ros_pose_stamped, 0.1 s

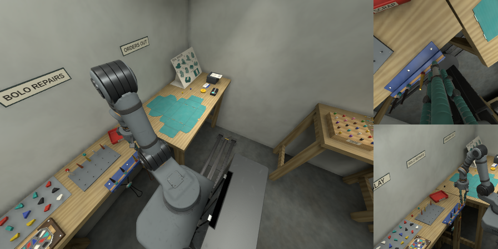R 418 -101 931, 0 0 -100, 0 -100 0, 28. Base. Camera -21 102 1598, 33 -57 -75, -86 -50 0
pose: {position: {x: 0.4181, y: -0.1010, z: 0.9308}, orientation: {x: 1.000, y: 0.001, z: -0.002, w: 0.001}}
gripper: {position: 0.0275}
base: {forward: 0.0000, left: 0.0000, turn_left: 0.000}

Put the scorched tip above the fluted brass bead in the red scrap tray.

pose: {position: {x: 0.4181, y: -0.1010, z: 0.9108}, orientation: {x: 1.000, y: 0.002, z: 0.000, w: 0.001}}
base: {forward: 0.0000, left: -0.0001, turn_left: 0.000}
